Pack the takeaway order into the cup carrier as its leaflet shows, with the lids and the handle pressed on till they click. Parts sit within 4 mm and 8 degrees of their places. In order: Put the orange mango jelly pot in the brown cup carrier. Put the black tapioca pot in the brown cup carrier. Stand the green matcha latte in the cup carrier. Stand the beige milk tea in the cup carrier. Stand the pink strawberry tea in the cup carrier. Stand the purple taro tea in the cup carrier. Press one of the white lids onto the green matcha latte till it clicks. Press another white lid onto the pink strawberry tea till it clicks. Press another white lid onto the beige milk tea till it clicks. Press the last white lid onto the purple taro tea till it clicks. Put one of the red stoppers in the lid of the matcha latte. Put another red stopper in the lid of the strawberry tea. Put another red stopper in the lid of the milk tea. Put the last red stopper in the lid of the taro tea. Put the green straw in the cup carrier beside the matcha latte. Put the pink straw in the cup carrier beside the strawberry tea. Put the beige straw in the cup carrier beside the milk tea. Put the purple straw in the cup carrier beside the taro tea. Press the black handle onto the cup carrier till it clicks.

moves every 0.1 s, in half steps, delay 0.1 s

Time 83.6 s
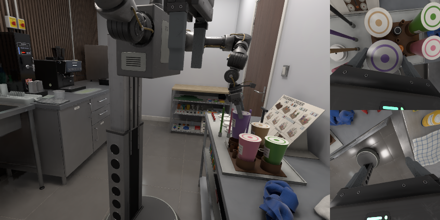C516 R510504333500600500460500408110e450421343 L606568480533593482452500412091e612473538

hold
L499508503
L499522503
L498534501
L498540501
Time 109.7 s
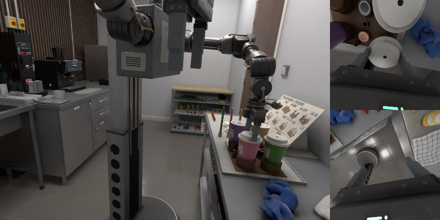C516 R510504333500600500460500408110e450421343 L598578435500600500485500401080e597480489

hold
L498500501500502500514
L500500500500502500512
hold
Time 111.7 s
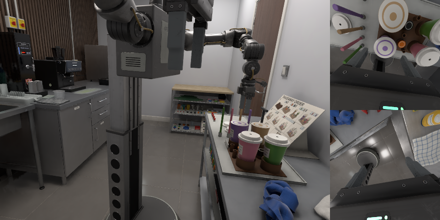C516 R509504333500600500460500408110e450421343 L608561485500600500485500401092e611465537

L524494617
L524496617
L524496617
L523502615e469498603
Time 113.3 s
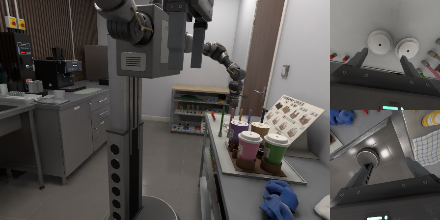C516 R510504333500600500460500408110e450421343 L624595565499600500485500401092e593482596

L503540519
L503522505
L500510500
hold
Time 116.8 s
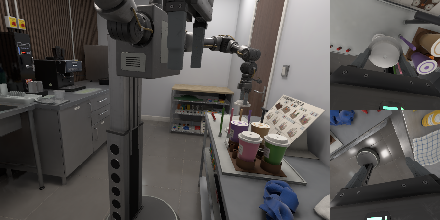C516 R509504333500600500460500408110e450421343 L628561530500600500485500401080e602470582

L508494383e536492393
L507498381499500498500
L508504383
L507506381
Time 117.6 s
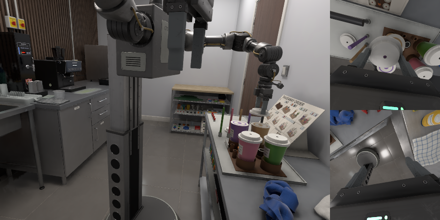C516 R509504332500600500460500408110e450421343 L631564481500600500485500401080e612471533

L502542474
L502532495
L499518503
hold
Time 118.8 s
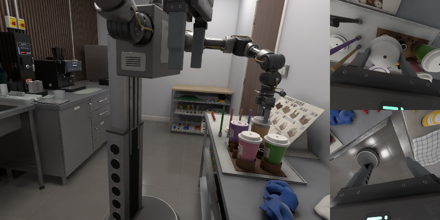C516 R509504333500600500460500408110e450421343 L631572477500600500485500401080e611476529

L501522502
L501520502
L500518500
L498514501
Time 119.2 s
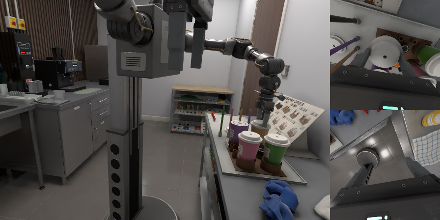C516 R510504333500600500460500408110e450421343 L631577477500600500485500401080e611480528

L500512500
L500508500
L500502500
hold
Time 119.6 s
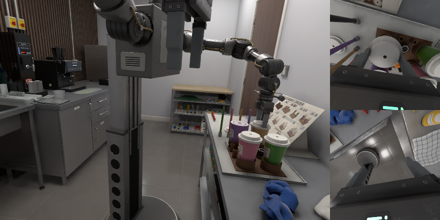C516 R509504333500600500460500408110e450421343 L631577477501600500485500401080e611481528

L500500500
hold
hold
L500500500501500502514
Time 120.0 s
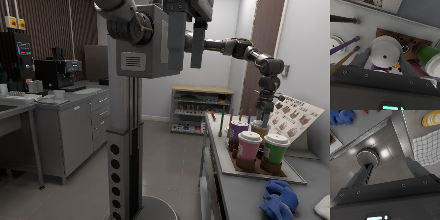C516 R509504333500600500460500408110e450421343 L631577477500600500485500401080e611480528

L500500500501500502512
hold
hold
L499486503
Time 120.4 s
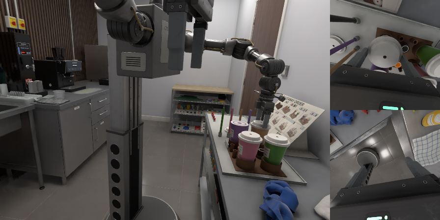C516 R510504333500600500460500408110e450421343 L631578477500600501485500401092e611480527

L498458505e500466513
Re500502500 L497436524e505450536
L492426552e506448567
L486436580e502452589
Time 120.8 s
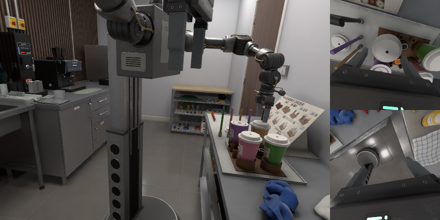C516 R510504332500600500460500408110e450421343 L631569480500600501485501401092e612475530

L485454599
L483474609
L482488611
L482494611
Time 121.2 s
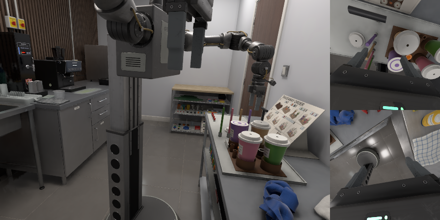C516 R509504333500600500460500408110e450422343 L627560501500600500485500401092e611467551

L482498610
L482506610
L482516611
L484534602e465516582
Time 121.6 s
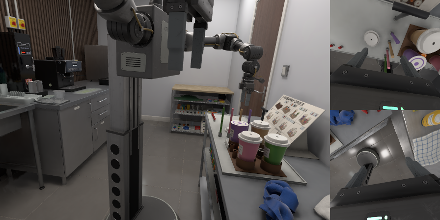C516 R509504333500600500460500408110e450422343 L624560523500600500485500401092e606467573

L485558587e470524566
L488582563
L494600535
L499606514500500500500
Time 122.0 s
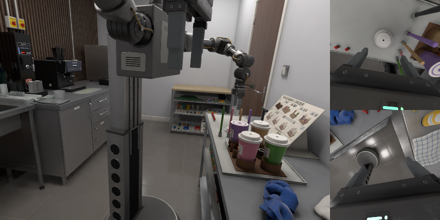C516 R509504333500600500460500408110e450421343 L621574539499600500485500401092e600473587

L501608506
L499600503
L498582501
L500562500
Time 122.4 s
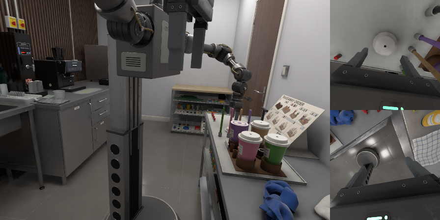C516 R510504333500600500460500408110e450421343 L621595541499600501485500401092e601485583

L500542500e505518484
L500524500e502508492
hold
L499502498
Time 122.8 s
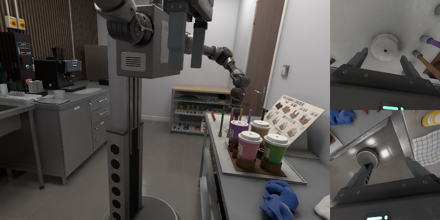C516 R510504333500600500460500408110e450421343 L621603541499600500485500401092e601490580

hold
hold
hold
L502524499
L502546499
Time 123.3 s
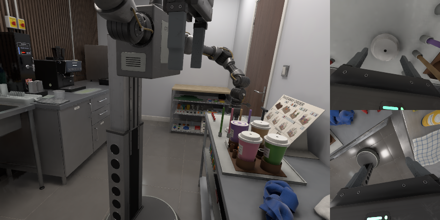C516 R509504333500600500460500408110e450421343 L621603541500600500485500401092e601491580

L500548500
L500532500499500498481
L500518500
hold
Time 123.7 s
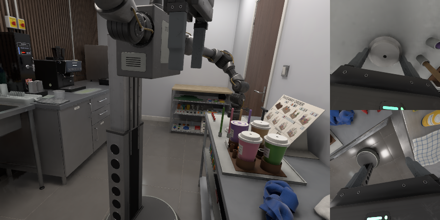C516 R510504333500600500460500408110e450421343 L621612540500600500485500401082e602496577

L498502501
hold
hold
L500502500500500500490
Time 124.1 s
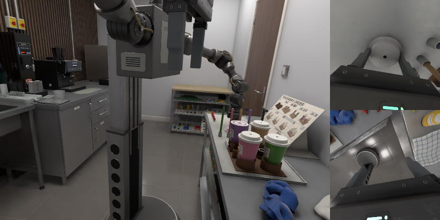C516 R509504333500600500460500408110e450421343 L621612540500600500485500401080e601497577

hold
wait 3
L500472500
L500440500
L500408500
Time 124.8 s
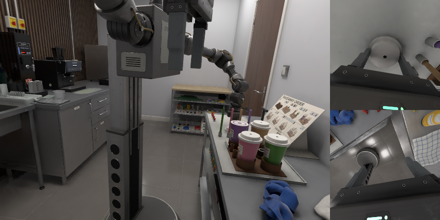C516 R510504333500600500460500408110e450422343 L621608540501600500485500401080e601496578

L497392499501500502500
L498382496e497428524
L499382494
L497386490
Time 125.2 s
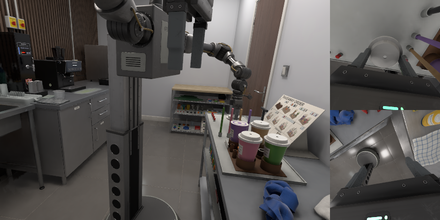C516 R509504333500600500460500408110e450421343 L621586540501600500485500401080e600483585

L494386480
L487398459
L481412435
L475438411e531460431
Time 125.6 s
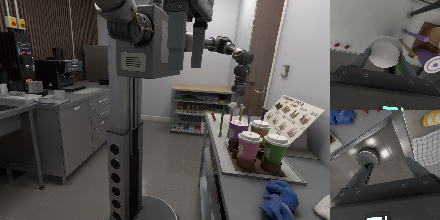C516 R509504333500600500460500408110e450421343 L619564534500600500485500401080e599471587

L471460395
L469482387
L469496387e534484393
L470504389e528482387
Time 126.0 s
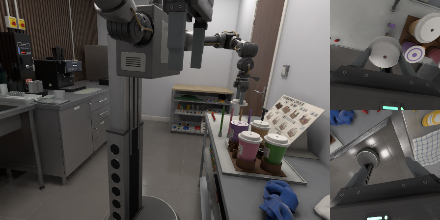C516 R509504332500600500460500408110e450421343 L613557513500600501485501401080e606465571

L469510392e521490387
L468520393e516512390
L471532400e510522395
L479544423
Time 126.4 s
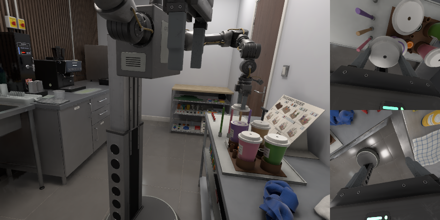C516 R509504333500600500460500408110e450421343 L607560491500600501485501401080e611464548

L488550452
L493544479
L497534495
L499518503
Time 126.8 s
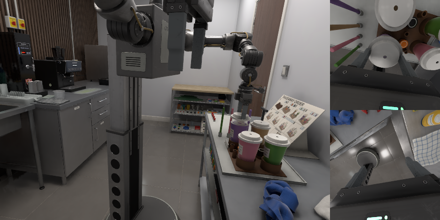C516 R510504332500600500460500408110e450421343 L605569481500600501485501401080e612471534

hold
hold
hold
hold
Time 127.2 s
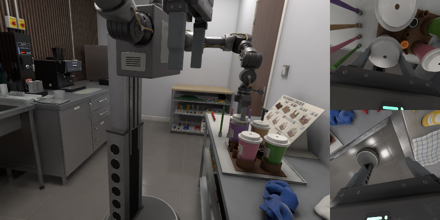C516 R509504333500600500460500408110e450421343 L604571481500600500485500401080e612473534

L500512500
L500524500
L500528500
L500524500
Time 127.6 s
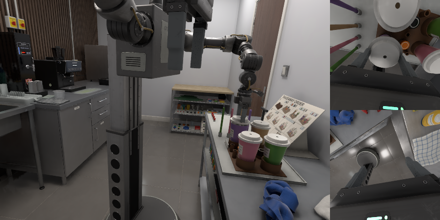C516 R509504333500600500460500408110e450421343 L604575481500600500485500401080e612475534

L500520500
L498518501
L498514501
L498514501
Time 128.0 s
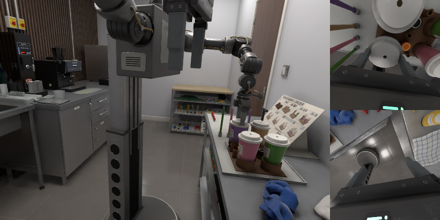C516 R509504333500600500460500408110e450421343 L605577481500600500485500401080e612477533

L498508501
L498504501
L500502500
hold
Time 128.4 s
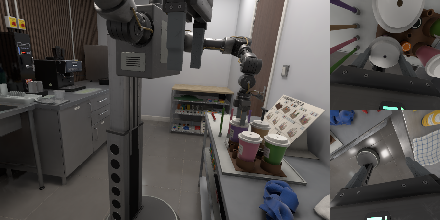C516 R510504333500600500460500408110e450421343 L605577482500600500485500401080e612477534

hold
hold
hold
L498502501501500502514
L498502501500500500512
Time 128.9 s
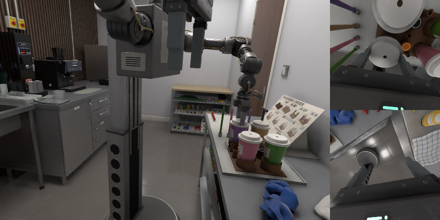C516 R509504333500600500460500408110e450421343 L605577482500600500485500401080e612478534

L498502501500500500500
hold
L501484502
L500458504
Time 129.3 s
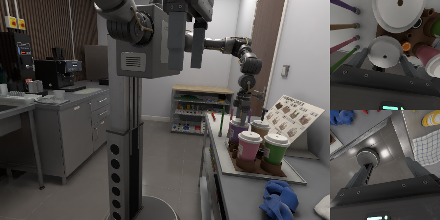C516 R509504333500600500460500408110e450421343 L604578482500600500485500401092e612478534

L502438524
L502434558
L502446589500500500460e495454593
L503466607500500500460e489468603
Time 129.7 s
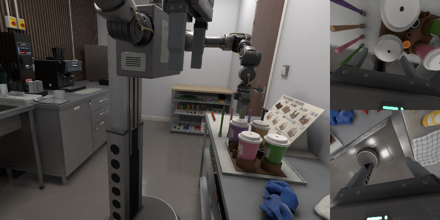C516 R510504332500600500460500408110e450421343 L605567487500600500485500401092e612470541

L504484614501500502460e484480610
L505494615501500502460
L504498614501500502460
L504500614
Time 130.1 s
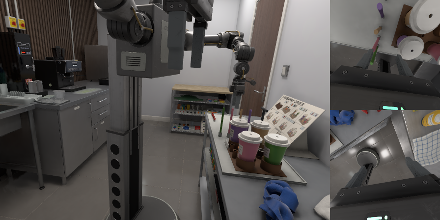C516 R510504333500600500460500408110e450421343 L606562512500600500485500401050e607466569

L505500615
L505500615
L503502616
L504504614
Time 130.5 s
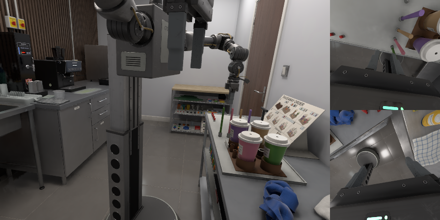C516 R509504333500600500460500408110e450421343 L607562533499600500485500401032e599467587

L504510614
L504516614e427514584
L503522612e429516572
L504528609e432520564
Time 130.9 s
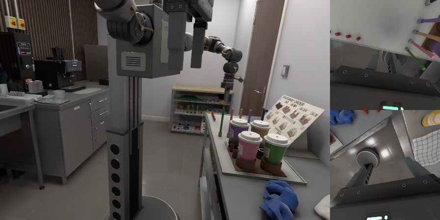C516 R510504333500600500460500408110e450421343 L607564556499600500485500401032e585470606

L506536608
L505544606
L505548602
L505550602
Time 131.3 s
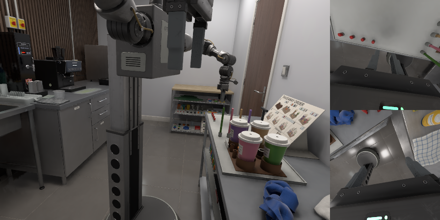C516 R509504333500600500460500408110e450421343 L608571579499600500485500401032e572475617

L503550603
L503550603
L505550602
L505550602
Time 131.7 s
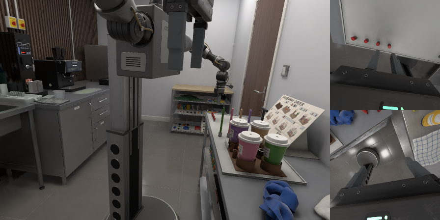C516 R509504333500600500460500408110e450421343 L609582600499600500485500401032e565478622

L505550602
L504550600
L504546588e514522488
L504542571e516528487
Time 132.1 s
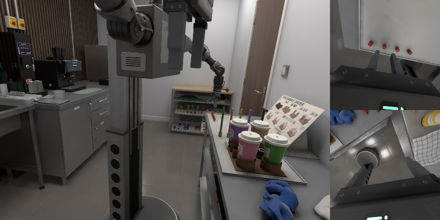C516 R510504333500600500460500408110e450422343 L610593623499600500485500401032e566481621

L501538552e516524487
L501530527
L501518511
L501508502
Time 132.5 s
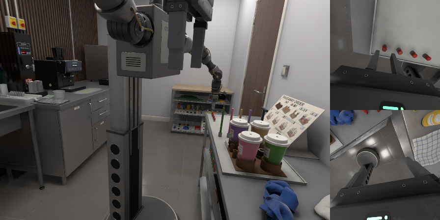C516 R510504333500600500460500408110e450422343 L610600632499600500485500401032e569485619

hold
hold
hold
L500524500
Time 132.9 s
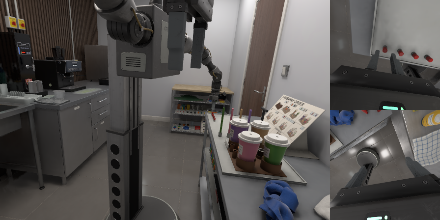C516 R509504333500600500460500408110e450422343 L610601632499600500485500401032e569485618

L500546500499500498500
L499548498
L500534500500500500478
L500518500
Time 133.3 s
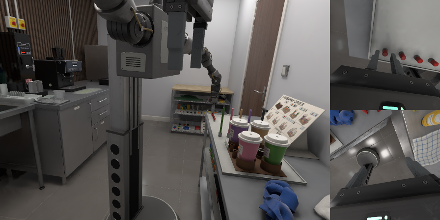C516 R510504333500600500460500408110e450422343 L610609632500600500485500401032e573491615

L500508500
hold
hold
hold
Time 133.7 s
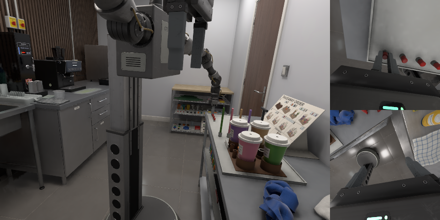C516 R509504333500600500460500408110e450422343 L610611632500600500485500401015e573492614

hold
L500500500500500500490
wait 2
L501472493
L502444478
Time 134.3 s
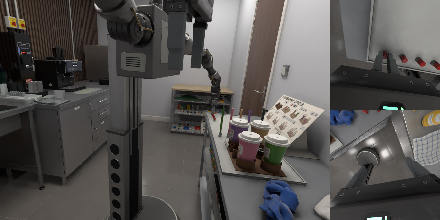C516 R510504333500600500460500408110e450422343 L610609632500600500485500401015e573490615

L505428445499500498500
L502430419
L504434402
L507440399
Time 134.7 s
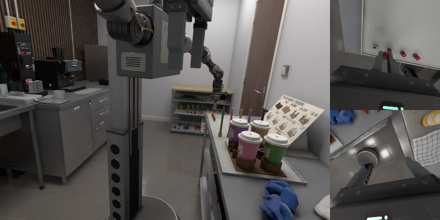C516 R509504333500600500460500408110e450422343 L611595618501600500485501401015e566482621

L511442397
L510442395
L508442396
L506442397
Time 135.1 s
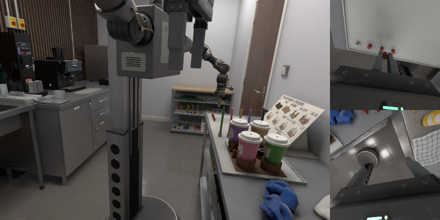C516 R510504333500600500460500408110e450421343 L613584599501600500485500401015e566480621

L506442397
L508442396
L506444397
L508444396
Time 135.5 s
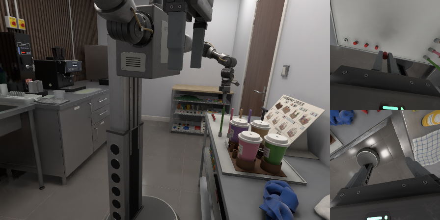C516 R509504333500600500460500408110e450421343 L614571575501600500485500401015e575478615

L507450394
Re502500499 L507456390e568476436
Re502500499 L508464387e573460425
L509470386e571452417
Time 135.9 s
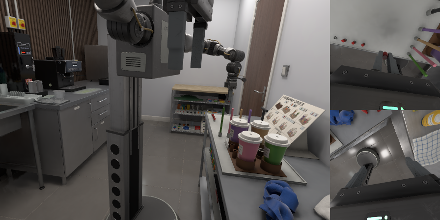C516 R509504333500600500460500408110e450421343 L615562556501600500485500401015e584476607

L508480384e568462407
L506488384e563468398
L507494385e557474395
L508496384e550482394
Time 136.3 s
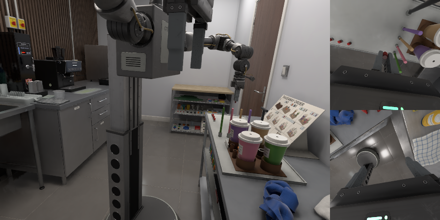C516 R510504333500600500460500408110e450421343 L617558529500600500485501401015e602466582

L508500383e544494391
L508500383e536498390
L509500382
L509502382
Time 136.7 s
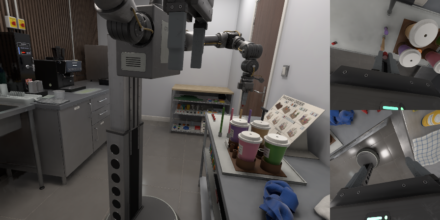C516 R510504333500600500460500408110e450422343 L619558508500600500485500401015e608465565

L508504383
L508502383
L508502383
L508504383
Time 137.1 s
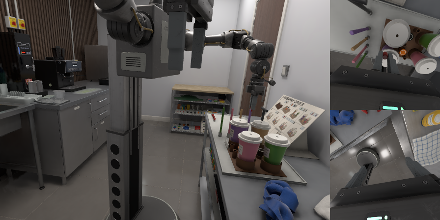C516 R510504333500600500460500408110e450421343 L621559484500600500485500401015e612466542

L508504383
L508504383e478502382
L508504384
L508504384
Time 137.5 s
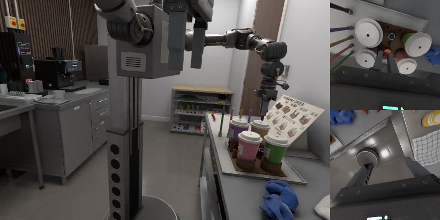C516 R510504333500600500460500408110e450422343 L622560460500600500485500401015e609468517

L507504385
L507510390
L508518409
L505528436
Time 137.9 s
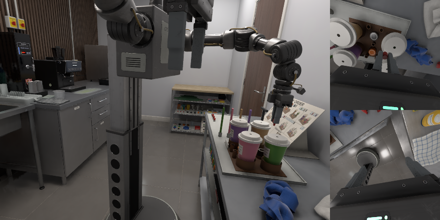C516 R510504333500600500460500408110e450422343 L624562436500600500485500401015e599472491

L505530468
L502528490
L504516503
hold
